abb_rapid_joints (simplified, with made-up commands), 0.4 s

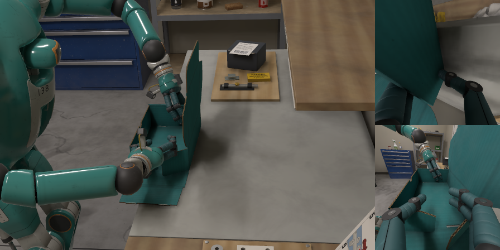R joints 36 50 -30 83 137 -58 -8, 485 -138 878, 14 97 -18, 99 -12 11, 44, tips 0 -31 146, 12 30 146, -12 30 147. L joints 69 58 -73 106 55 -38 -26, 524 90 829, 43 -48 -76, 27 88 -40, 6, tips 0 9 141, 12 -16 144, -12 -12 146. Torso joints 466. Base. Camera 742 -1320 1602, -13 86 -49, 99 12 -6
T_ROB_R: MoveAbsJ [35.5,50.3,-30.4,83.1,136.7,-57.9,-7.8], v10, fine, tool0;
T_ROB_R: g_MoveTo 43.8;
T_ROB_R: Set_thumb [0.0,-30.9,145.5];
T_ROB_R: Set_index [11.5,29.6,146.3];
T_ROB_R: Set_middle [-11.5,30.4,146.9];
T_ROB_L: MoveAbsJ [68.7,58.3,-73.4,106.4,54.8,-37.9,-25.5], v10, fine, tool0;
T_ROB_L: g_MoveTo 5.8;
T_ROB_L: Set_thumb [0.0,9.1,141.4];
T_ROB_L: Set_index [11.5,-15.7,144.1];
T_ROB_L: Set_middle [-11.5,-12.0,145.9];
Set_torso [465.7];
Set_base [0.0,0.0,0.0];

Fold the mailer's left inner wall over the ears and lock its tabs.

T_ROB_R: MoveAbsJ [35.0,49.2,-30.3,81.8,136.9,-58.7,-9.2], v50, fine, tool0;
T_ROB_R: g_MoveTo 50.3;
T_ROB_R: Set_thumb [0.0,-36.9,146.2];
T_ROB_R: Set_index [11.5,29.3,146.3];
T_ROB_R: Set_middle [-11.5,30.4,145.9];
T_ROB_L: MoveAbsJ [68.5,59.0,-73.6,106.2,55.8,-35.5,-27.7], v30, fine, tool0;
T_ROB_L: g_MoveTo 4.8;
T_ROB_L: Set_thumb [0.0,10.1,141.4];
T_ROB_L: Set_index [11.5,-16.9,144.1];
T_ROB_L: Set_middle [-11.5,-13.1,146.0];
Set_torso [463.3];
Set_base [-0.1,0.0,0.0];
